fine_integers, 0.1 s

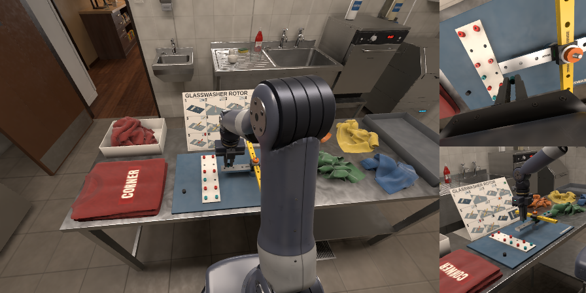R 499 63 122, 0 1 -100, -1 -100 -1, 12. Base. Head -6 45. Camera 22 146 706, 70 -7 -71, -10 -100 0
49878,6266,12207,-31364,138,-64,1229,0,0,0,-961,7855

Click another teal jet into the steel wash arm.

50401,555,14167,-31419,117,-30,0,4,-11,4,-967,7854
